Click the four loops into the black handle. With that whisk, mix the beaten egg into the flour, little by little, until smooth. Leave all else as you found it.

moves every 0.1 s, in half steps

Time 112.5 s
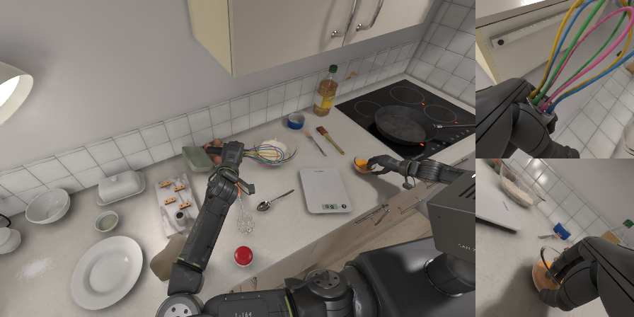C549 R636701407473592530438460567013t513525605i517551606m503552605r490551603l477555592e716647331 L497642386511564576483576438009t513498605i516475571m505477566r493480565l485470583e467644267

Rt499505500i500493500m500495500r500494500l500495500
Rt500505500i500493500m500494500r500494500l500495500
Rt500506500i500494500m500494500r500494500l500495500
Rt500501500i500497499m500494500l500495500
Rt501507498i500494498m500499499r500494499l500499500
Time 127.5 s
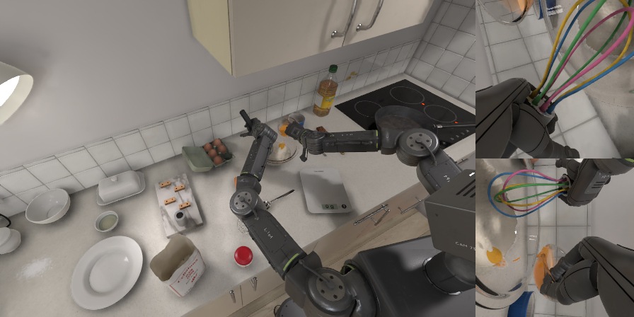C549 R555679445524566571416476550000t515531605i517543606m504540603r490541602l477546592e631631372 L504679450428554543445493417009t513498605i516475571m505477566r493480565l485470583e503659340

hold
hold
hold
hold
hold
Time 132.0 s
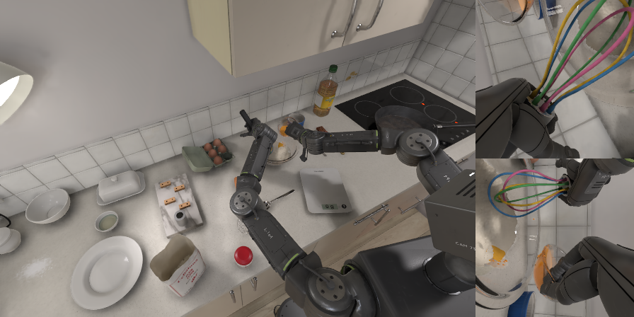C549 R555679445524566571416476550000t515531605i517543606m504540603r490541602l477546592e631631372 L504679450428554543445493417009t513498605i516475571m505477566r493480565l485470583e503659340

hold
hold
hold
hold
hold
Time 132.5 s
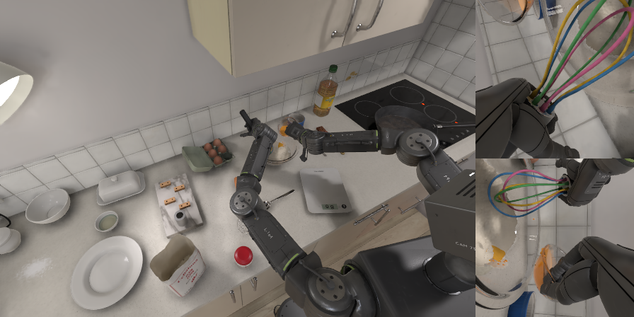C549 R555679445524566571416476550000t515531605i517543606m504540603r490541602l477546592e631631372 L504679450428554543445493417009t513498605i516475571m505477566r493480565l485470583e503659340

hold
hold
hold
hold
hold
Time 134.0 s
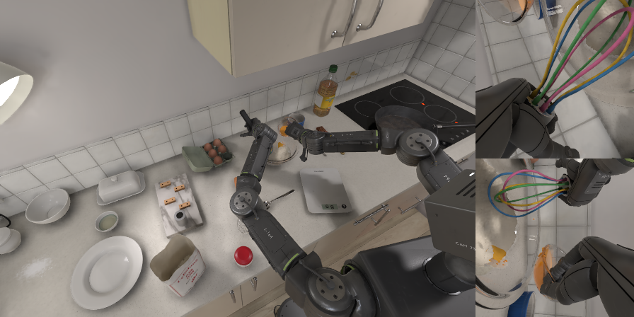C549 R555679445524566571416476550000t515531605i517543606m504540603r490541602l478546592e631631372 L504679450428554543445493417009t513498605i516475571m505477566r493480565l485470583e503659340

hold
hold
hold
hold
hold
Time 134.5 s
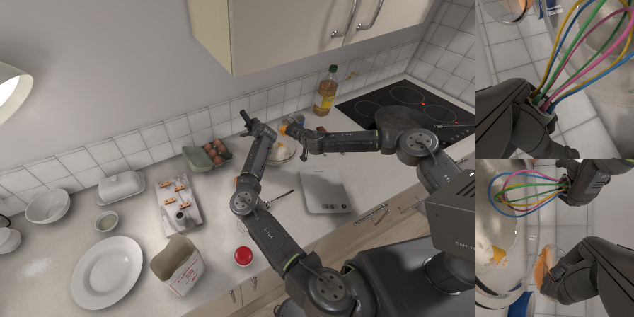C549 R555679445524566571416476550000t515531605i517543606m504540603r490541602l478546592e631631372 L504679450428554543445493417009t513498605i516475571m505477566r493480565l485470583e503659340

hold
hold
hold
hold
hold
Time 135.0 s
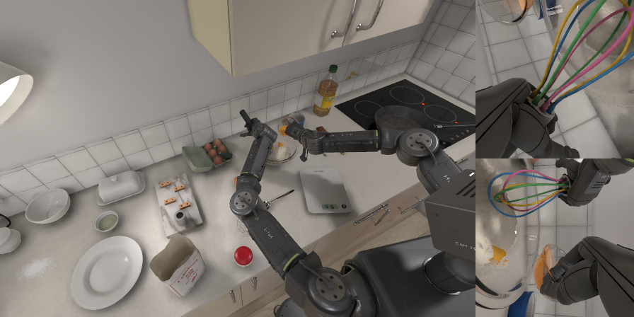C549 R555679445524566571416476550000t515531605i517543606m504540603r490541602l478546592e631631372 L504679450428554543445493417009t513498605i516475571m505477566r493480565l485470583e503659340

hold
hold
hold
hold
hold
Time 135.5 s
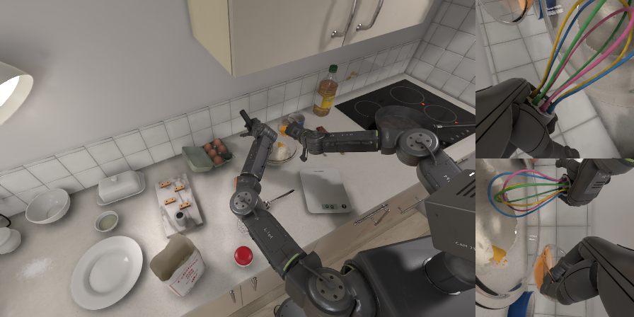C549 R555679445524566571416476550000t515531605i517543606m504540603r490541602l478546592e631631372 L504679450428554543445493417009t513498605i516475571m505477566r493480565l485470583e503659340

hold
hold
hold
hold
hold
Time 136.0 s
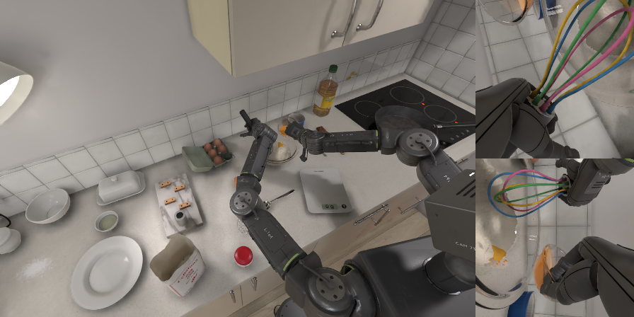C549 R555679445524566571416476550000t515531605i517543606m504540603r490541602l478546592e631631372 L504679450428554543445493417009t513498605i516475571m505477566r493480565l485470583e503659340

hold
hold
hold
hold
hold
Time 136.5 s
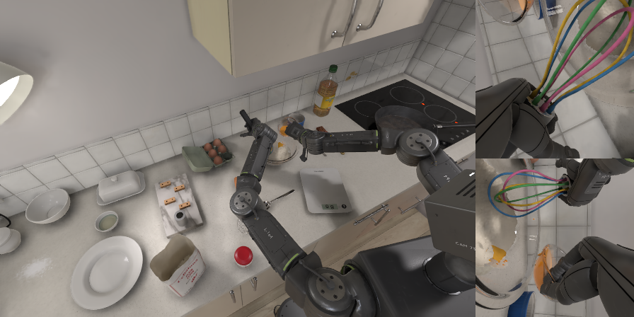C549 R555679445524566571416476550000t515531605i517543606m504540603r490541602l478546592e631631372 L504679450428554543445493417009t513498605i516475571m505477566r493480565l485470583e503659340

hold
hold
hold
R503496497494500506500
R504494499487500513500 L504498496
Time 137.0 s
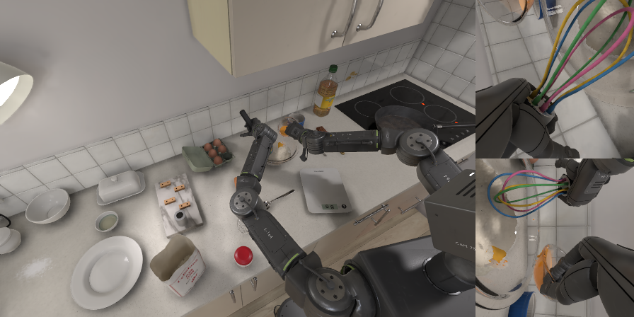C549 R555679444523568570417476550000t515531605i517543606m504540603r490541602l478546592e631631372 L504679450428554543445493417009t513498605i516475571m505477566r493480565l485470583e503659340

R507494501480500520500 L507502496499500507500
R508492503476500524500 L511508497499500516500
R508494503480500520500 L516512499497500520500
R510494504487500516500 L520514497496500521500
R513494510493500510500 L527514482490500518500
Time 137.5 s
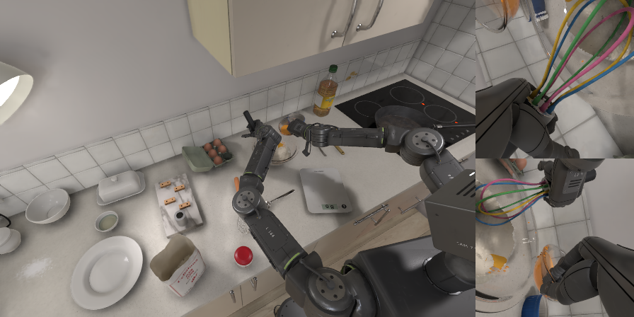C549 R556679445513579560420472554000t515531605i517543606m504540603r490541602l478546592e634632373 L506681450422547542446485417009t513498605i516475571m505477566r493480565l485470583e505660341

R518494516 L540512466484500513500
R527492521 L564514462484500496500
R530492524 L583512476490500479500
R524494518 L582508517506500472500
L561498558523500477500
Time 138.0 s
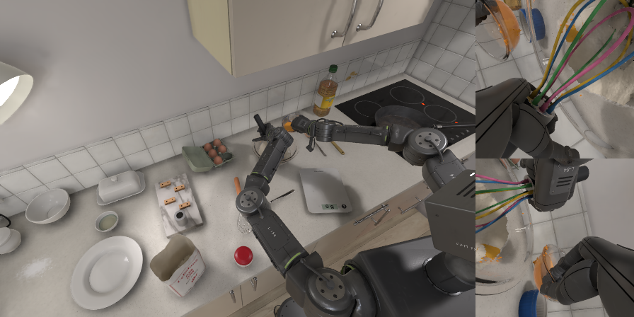C549 R560678450512580559421472554000t515531605i517543606m504540603r490541602l478546592e637632374 L519684447426554540445485418009t513498605i516475571m505477566r493480565l485470583e508662342

L510490578531500497500
R503496497500500500500 L462482572530500516500
R501496496 L425480530513500530500e507482507
L415482480497500534500e462486487
L442490434477500523500e434490470
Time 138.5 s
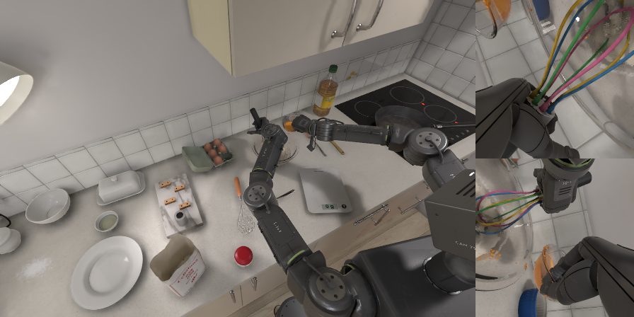C549 R561678450512580559421472554000t515531605i517543606m504540603r490541602l478546592e638632374 L512682457421542545446489416009t513498605i516475571m505477566r493480565l485470583e513660345

L484500411469500506500e435494469
L541510425472500486500
L578516459484498470500
L582514514506498469500
L562504559521498476500
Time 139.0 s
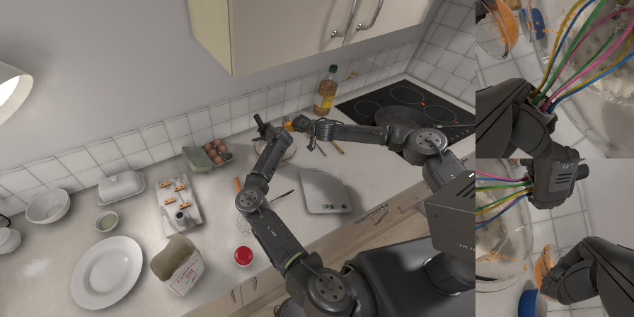C549 R561678450512580559421472554000t515531605i517543606m504540603r490541602l478546592e638632374 L518684447426554540445485418009t513498605i516475571m505477566r493480564l485470583e507661342

L510494575528500497500
L465484564525500514500
L436482521511500525500
L435486480497500525500
L460498449484500516500
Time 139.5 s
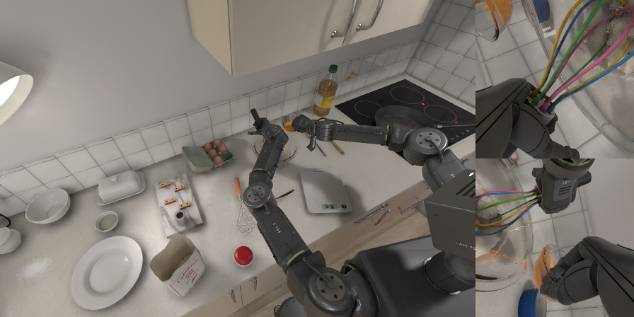C549 R561678450512580559421472554000t515531605i517543606m504540603r490541602l478546592e638632374 L511682455421543544446488416009t513498605i516475571m505477566r493480564l485471583e513660345

L494508441480500503500
L527514453483500489500
L548516475490500482500
L552510507503500480500
L544502533513500484500
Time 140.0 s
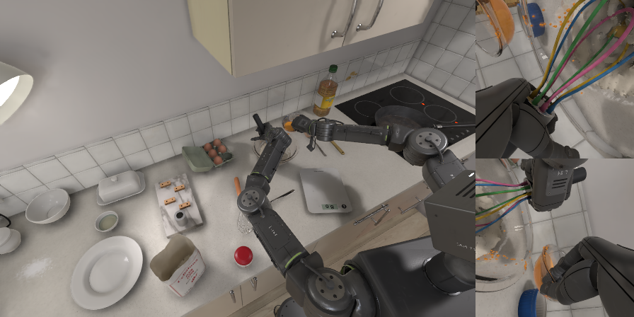C549 R561678450512580559421472554000t515531605i517543606m504540603r490541602l478546592e638632374 L517685449425551541445486418009t513498605i516475571m505477566r493480564l485471583e509662343

L511488551520500497500
L477478554521500510500
L445474524511500523500
L429478486497500528500e472484489
L449488441480500520500e442486476
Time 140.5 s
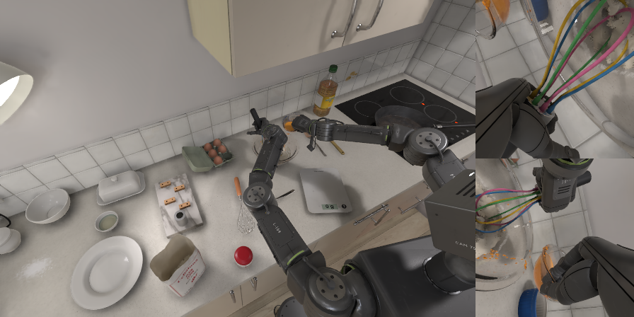C549 R561678450512580559421472554000t515531605i517543606m504540603r490541602l478546592e638632374 L510682455420541545446487417009t513498605i516475571m505477566r493480564l485471583e513660345

L487498417470500504500
L540510426473500484500
L578516459484498470500
L585512514506498469500
L565504559523498477500
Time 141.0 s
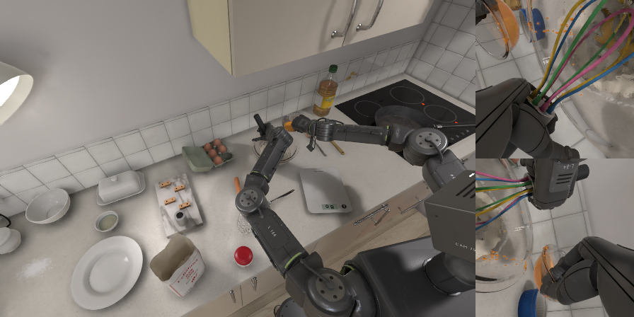C549 R561678450512580559421472554000t515531605i517543606m504540603r490541602l478546592e638632374 L517684446425553539445483418009t513498605i516475571m505477566r493480564l485471583e507661342

L511492579531498497500
L463484571530500516500
L426480528514500528500
L415482483497500534500
L438490449483500525500
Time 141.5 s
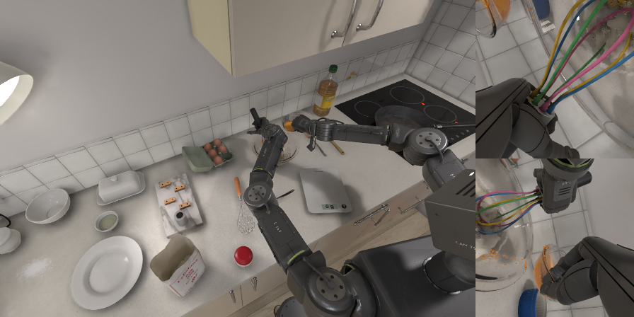C549 R561678450512580559421472554000t515531605i517543606m504540603r490541602l478546592e638632374 L510682456420540545447487416009t513498605i516475571m505477566r493480564l485471583e513660346

L469500438479500513500
L493504451483500503500
L501502470489500500500
L504500487
hold
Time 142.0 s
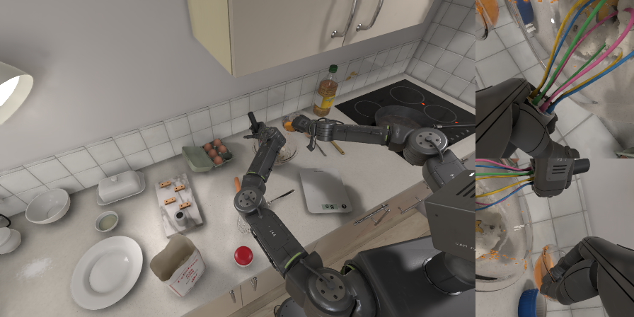C549 R561678450512580559421472554000t515531605i517543606m504540603r490541602l478546592e638632374 L507682448419542541447478418009t513498605i516475571m505477566r493480564l485471583e506660342

hold
L501498496
hold
hold
hold
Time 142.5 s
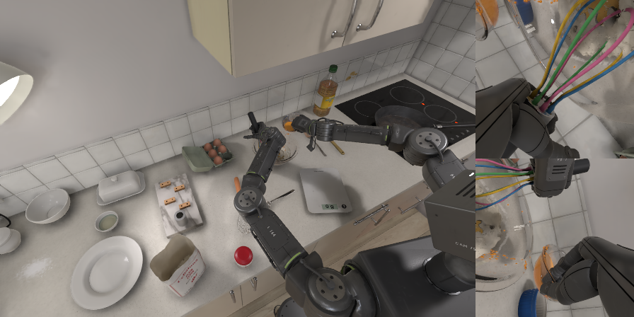C549 R561678450512580559421472554000t515531605i517543606m504540603r490541602l478546592e638632374 L508682448419542541447478418009t513498605i516475571m505477566r493480564l485471583e506660342

hold
hold
hold
hold
hold
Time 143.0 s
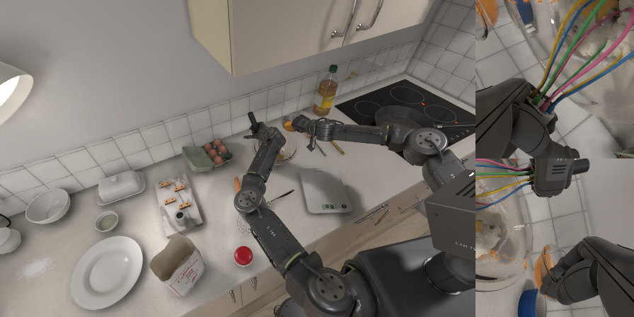C549 R561678450512580559421472554000t515531605i517543606m504540603r490541602l478546592e638632374 L508682448419542541447478418009t513498605i516475571m505477566r493480564l485471583e506660342

hold
hold
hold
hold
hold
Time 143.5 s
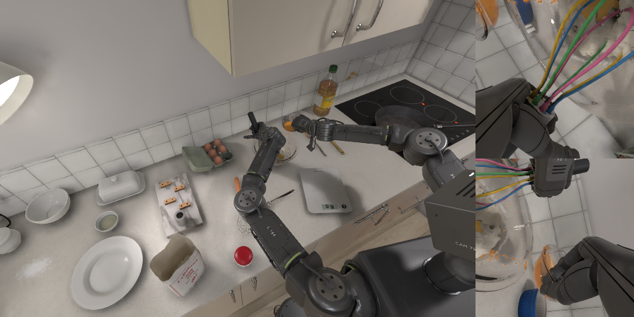C549 R561678450512580559421472554000t515531605i517543606m504540603r490541602l478546592e638632374 L508682448419542541447478418009t513498605i516475571m505477566r493480564l485471583e506660342

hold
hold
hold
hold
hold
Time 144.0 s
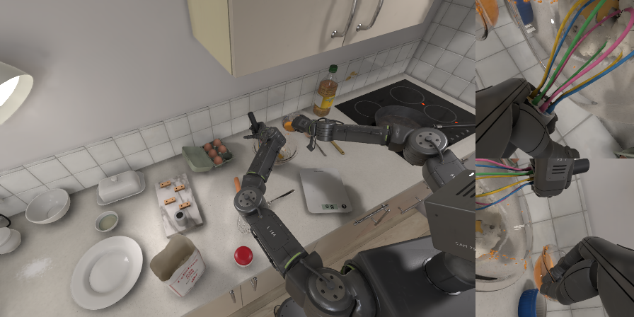C549 R561678450512580559421472554000t515531605i517543606m504540603r490541602l478546592e638632374 L508682448419542541447478418009t513498605i516475571m505477566r493480564l485471583e506660342

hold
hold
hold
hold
L517500480494500494500e497494500
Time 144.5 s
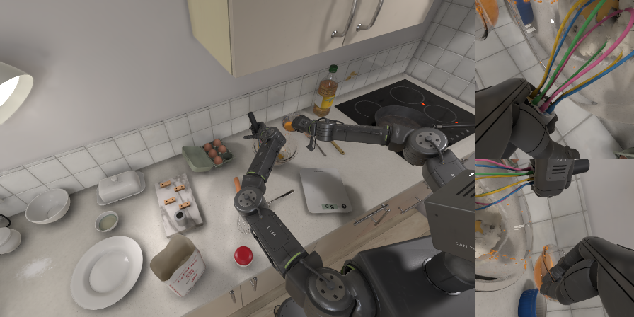C549 R561678450512580559421472554000t515531605i517543606m504540603r490541602l478546592e638632374 L508682448419542541447478418009t513498605i516475571m505477566r493480564l485471583e506660342

L537504469490500487500
L566508476492500475500
L585508500501500467500
L569504544518498473500
L533496578530498487500
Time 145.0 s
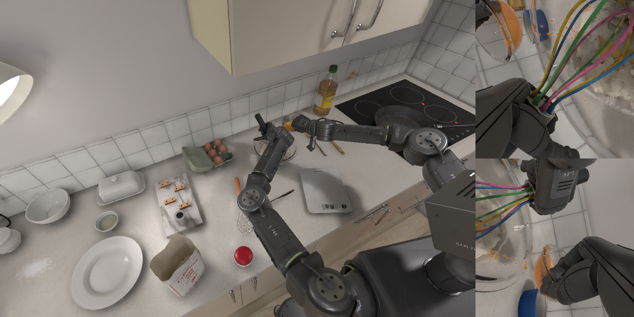C549 R561678450512580559421472554000t515531605i517543606m504540603r490541602l478546592e638632374 L520684449427554541445488417009t513498605i516475571m505477566r493480564l485471583e509661343

L473484575530498510500
L429474545520500528500
L418478486499500533500
L434490436479500527500
L489504412469500506500e438498469
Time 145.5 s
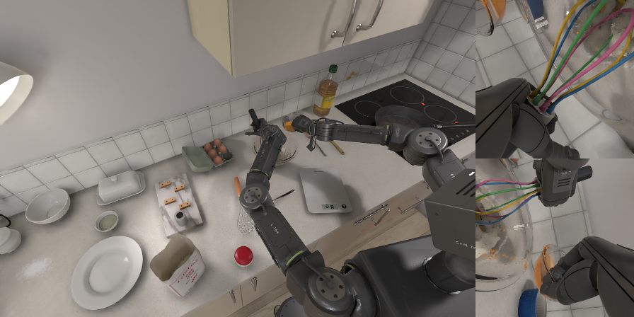C549 R561678450512580559421472554000t515531605i517543606m504540603r490541602l478546592e638632374 L508681452419541543447483417009t513498605i516475571m505477566r493480564l485471583e510660344

L541514419470500484500e463500480
L579514466487500470500e507502504
L586510521507500467500
L551500568525500480500
L500492585534498500500
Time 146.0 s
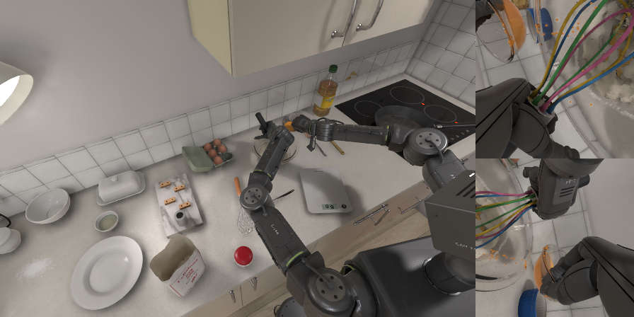C549 R561678450512580559421472554000t515531605i517543606m504540603r490541602l478546592e638632374 L520684450427554541445488418009t513498605i516475571m505477566r493480564l485471583e510661344

L446482557524500521500
R499498496 L417478513508500534500
R493498487501500499500 L424484469492500531500
R484500479504500496500 L448496445483500517500
R475502469507500493500 L465508451487500487500
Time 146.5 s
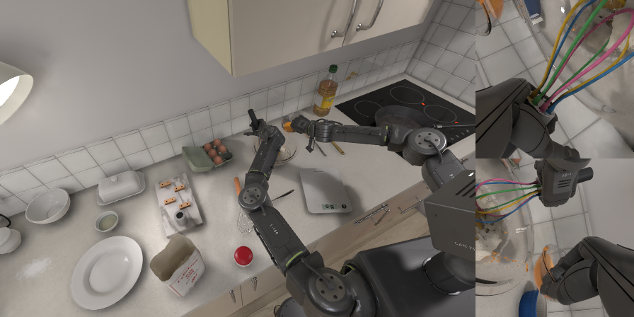C549 R559678449513579560420472554000t515531605i517543606m504540603r490541602l478546592e637632374 L507682452419540543447483417009t513498605i516475571m505477566r493480564l485471583e509660344

R470504465511500489500 L469514466496500465500
R475504472516500487500 L475510483503500463500
R484502482517500486500
R494502489516500484500 L496500496501500490500
R499500493514500486500
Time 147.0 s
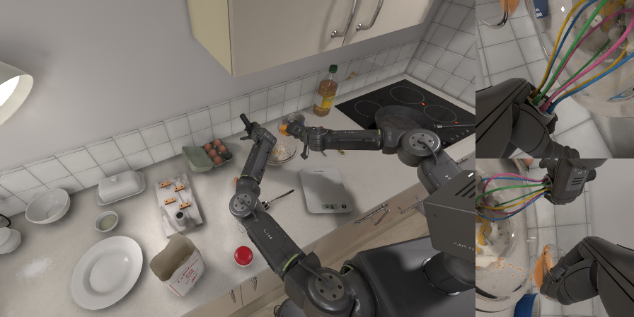C549 R555679445519572567418475551000t515531605i517543606m504540603r490541602l478546592e633633373 L503684449428553544445493417009t513498605i516475571m505477566r493480564l485471583e503661340

R500500494514500486500
R500500494514500486500
R499500493514500486500
R499500493513500487500
hold
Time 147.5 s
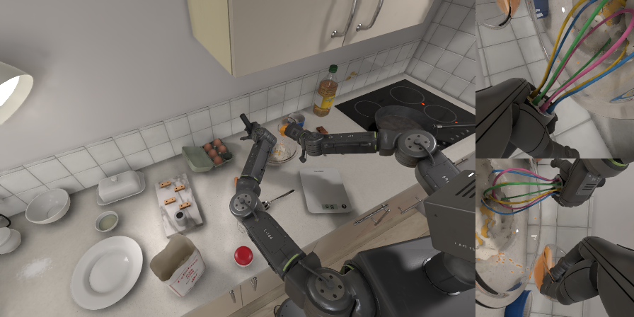C549 R555679444527562573415479549000t515531605i517543606m504540603r490541602l478546592e630633372 L504684449428554543445493417009t513498605i516475571m505477566r493480564l485471583e503661340

hold
R503498497
hold
hold
hold
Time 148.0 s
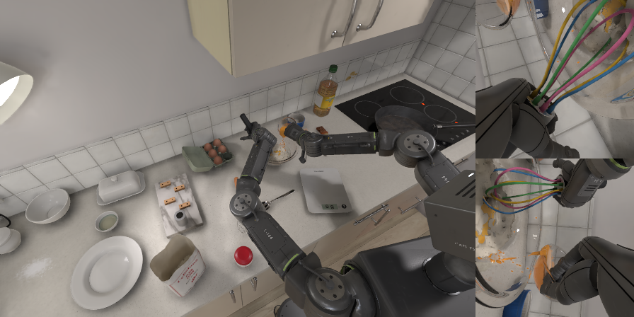C549 R555680444527561574415479549000t515531605i517543606m504540603r490541602l478546592e629633372 L504684450428554543445493417009t513498605i516475571m505477566r493480564l485471583e503661340

hold
hold
hold
hold
hold
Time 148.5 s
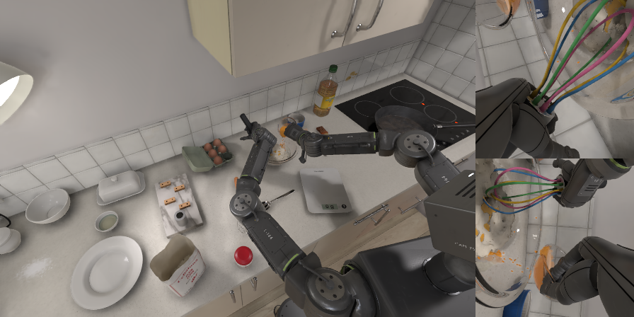C549 R555680444527562574415479549000t515531605i517543606m504540603r490541602l478546592e629633372 L504684450428554543445493417009t513498605i516475571m505477566r493480564l485471583e503661340

hold
hold
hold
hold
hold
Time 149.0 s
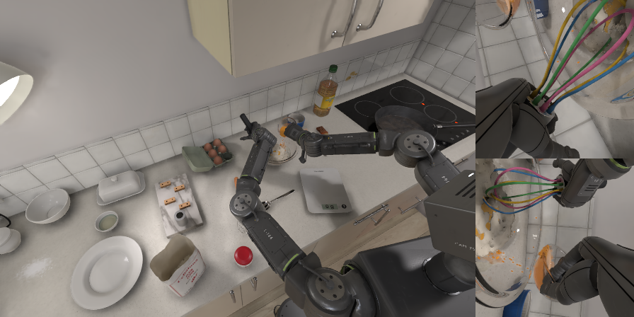C549 R555680444527562574415479549000t515531605i517543606m504540603r490541602l478546592e629633372 L504684449428554543445493417009t513498605i516475571m505477566r493480564l485471583e503661340

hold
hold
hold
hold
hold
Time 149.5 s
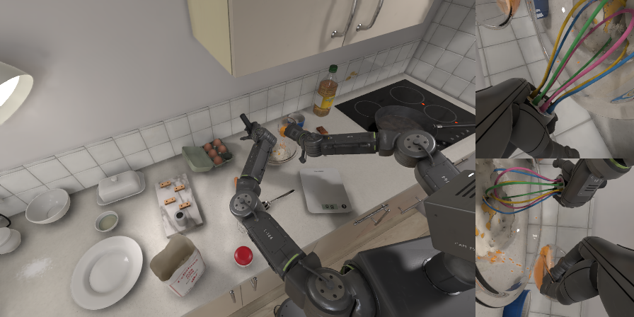C549 R555680444527562574415479549000t515531605i517543606m504540603r490541602l478546592e629633372 L504684449428554543445493417009t513498605i516475571m505477566r493480564l485471583e503661340

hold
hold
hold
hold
R504496499496500507500
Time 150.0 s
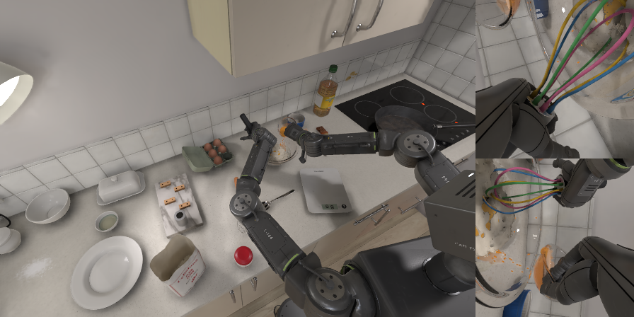C549 R555680444527562574415479549000t515531605i517543606m504540603r490541602l478546592e629633372 L504684449428554543445493417009t513498605i516475571m505477566r493480564l485471583e503661340

R506496500490500513500e507498501
R507494501483500520500 L506492497499500507500
R508492503477500523500 L513488499497500514500
R508492503480500520500 L517486500497500520500
R508494503484500516500 L520486497496500521500
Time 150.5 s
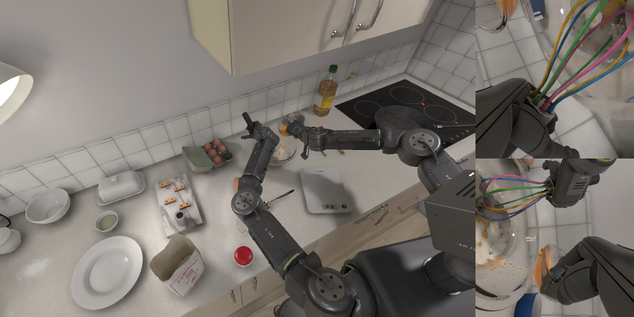C549 R556679445519573566418475552000t515531605i517543606m504540603r490541602l478546592e632632373 L505683450424549543445488417009t513498605i516475571m505477566r493480564l485471583e504661341

R511494506 L527494482490500518500
R516494510496500507500 L540500466483500511500
R520494517 L564508462483500494500e507498504
R524494518 L585512475489498480500e523502511
R521494516 L582508517507498473500e545504523
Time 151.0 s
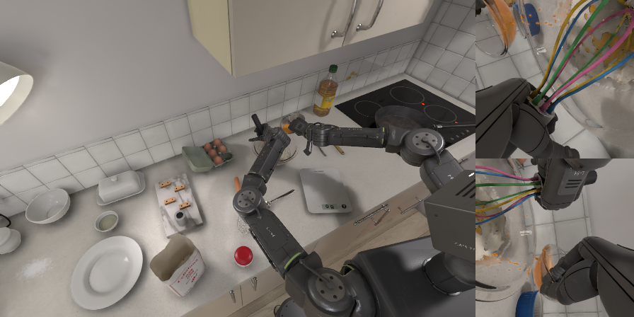C549 R558679448516576563419473552000t515531605i517543606m504540603r490541602l478546592e635632373 L516684445424552539445481418009t513498605i516475571m505477566r493480564l485471583e505660341

L562500559523498477500
R507498501500500500500 L510490578531500497500
L462484572530500516500
R500498497 L425480527516500530500
L415482480496500533500
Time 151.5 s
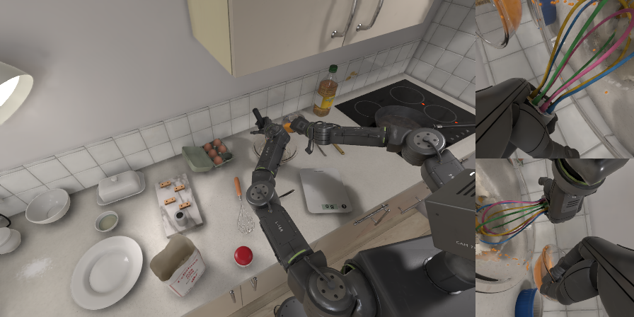C549 R560679449516576563419473552000t515531605i517543606m504540603r490541602l478546592e636632373 L513682457422543546446492416009t513498605i516475571m505477566r493480564l485471583e515660346

L442490434477500523500
L486500412469500506500
L541512425473500484500
L578518459484500470500e503502503
L582514514503500469500e542506523
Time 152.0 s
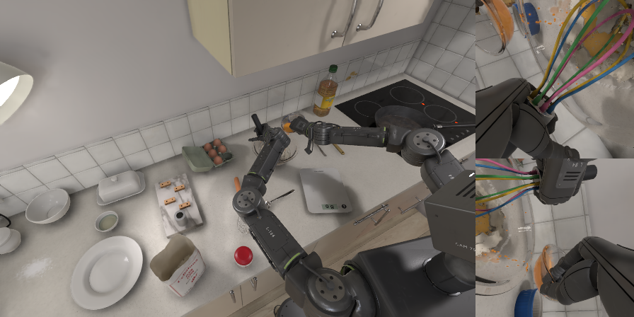C549 R559678449516576563419473552000t515531605i517543606m504540603r490541602l478546592e636632373 L515684445424551539445481418009t513498605i516475571m505477566r493480564l485471583e505660341

L564504558521498476500r500500497l501501499e566504533
L511492574530498496500
L465484564527500513500r500500496l502502499
L438482523511500525500
L435486480496500527500l502502498
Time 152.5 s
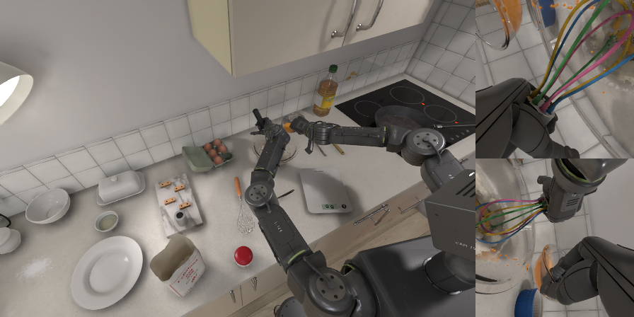C549 R560679449516576563419473552000t515531605i517543606m504540603r490541602l478546592e636632373 L515683456424546545446492416009t513498605i516475571m505477566r493480563l485471583e514660346

L460498449484500516500
L494508441480500503500
L527514453482500490500
L547514476489500483500
L552510507501500482500
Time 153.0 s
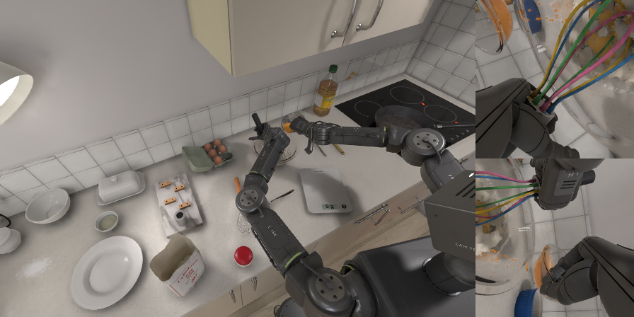C549 R559678449516576563419473552000t515531605i517543606m504540603r490541602l478546592e636632373 L514684448423548541446483418009t513498605i516475571m505477566r493480563l486472582e507661342

L544502533513500484500
L510490549521500496500
L476478552523500508500
L443476523511500523500
L429480486497500528500
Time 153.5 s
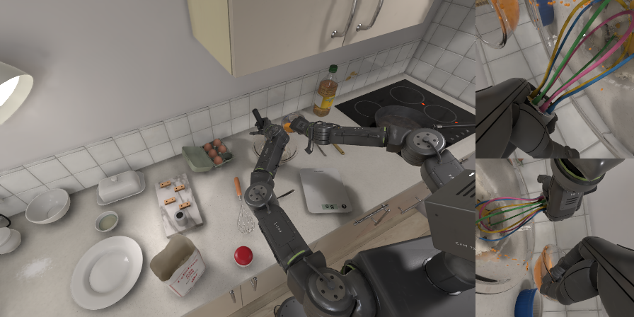C549 R560679449516576563419473552000t515531605i517543606m504540603r490541602l478546592e636632373 L513682456422544545446490416009t513498605i516475571m505477566r493480563l486472582e514660346

L450488442480500520500e445488476
L487498417472500506500e439490470
L540508426475498486500
L576516458484498470500
L585512514504498467500
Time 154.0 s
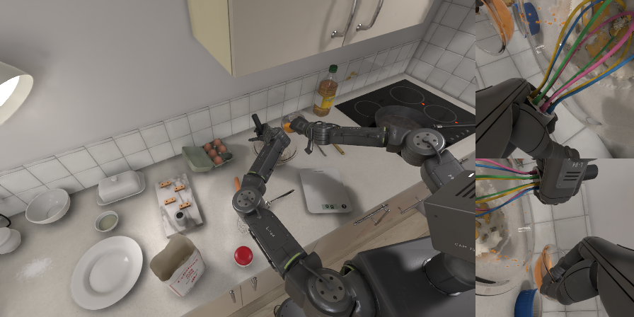C549 R559678449516576563419473552000t515531605i517543606m504540603r490541602l478546592e636632373 L515684445424552539445481418009t513498605i517475571m505477566r493480563l486472582e505660341

L565504559521500476500
L513492581531500497500
L462484572530500516500
L426480528514500528500
L415482483497500534500
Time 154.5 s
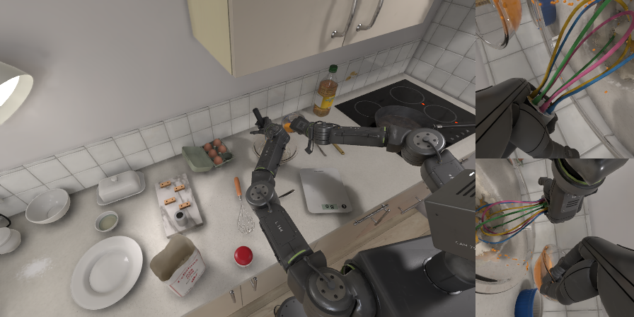C549 R560679449516576563419473552000t515531605i517543606m504540603r490541602l478546592e636632373 L513682457422543546446492416009t513498605i517475571m505477566r493480563l486472582e515660346

L438490449484500524500
L469500438479500513500
L493504451482498504500
L501502470489498500500
L504500487
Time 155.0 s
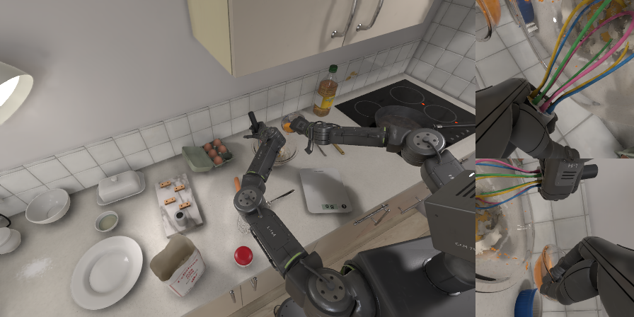C549 R559678449516576563419473552000t515531605i517543606m504540603r490541602l478546592e636632373 L507682449419541541447479418009t513498605i517475571m505477565r493480563l486472582e506660342

R503498497
hold
hold
hold
hold
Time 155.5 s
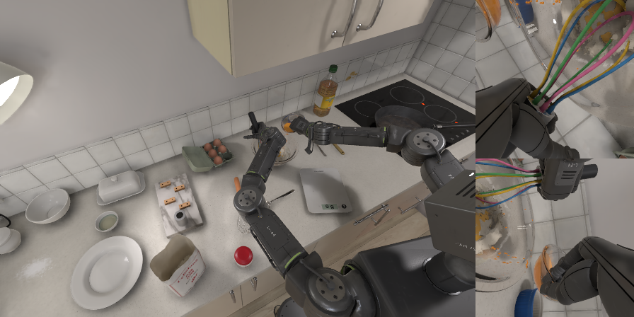C549 R559678449516576563419473552000t515531605i517543606m504540603r490541602l478546592e636632373 L508682448419542541448478418009t513498605i517475571m505477565r493480563l486472582e506660342

hold
hold
hold
hold
L504498493499500499500e500492500
